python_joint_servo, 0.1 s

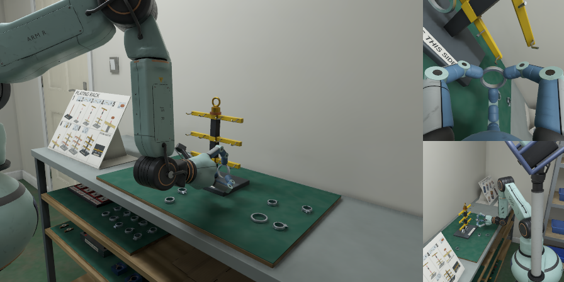R joints 49 51 120 -49 -79 67, 464 -308 91, 97 -2 -23, 10 -87 48, 36, tips 0 -27 131, 22 13 131, -23 13 131. Torso joints 271. Base. Camera -154 -762 356, 75 62 -23, 64 -77 4
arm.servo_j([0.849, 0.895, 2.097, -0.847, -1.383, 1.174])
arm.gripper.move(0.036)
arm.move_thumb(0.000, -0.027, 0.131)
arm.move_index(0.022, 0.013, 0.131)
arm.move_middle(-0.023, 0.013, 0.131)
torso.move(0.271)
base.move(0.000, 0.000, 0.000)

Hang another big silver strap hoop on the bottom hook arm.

arm.servo_j([0.841, 0.912, 2.073, -0.858, -1.399, 1.167])
arm.gripper.move(0.022)
arm.move_thumb(0.000, -0.013, 0.124)
arm.move_index(0.004, 0.003, 0.118)
arm.move_middle(-0.005, 0.003, 0.118)
